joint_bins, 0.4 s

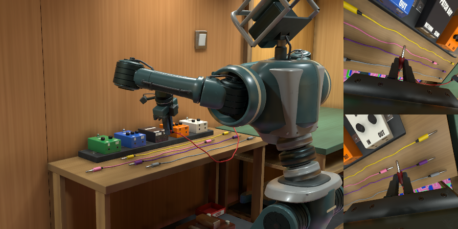R joints 115 58 -118 108 -82 73 -121, 462 -273 101, 11 6 -99, -22 -97 -8, 12. L joints 104 37 -106 107 -82 60 -99, 462 70 100, 13 -31 -94, 21 -92 33, 12. Torso joints 365. Base. Camera -709 1243 465, 69 -70 -18, -71 -70 1

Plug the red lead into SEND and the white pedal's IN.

110 117 132 100 132 116 72 1 107 111 135 94 135 119 70 0 128 128 128 128
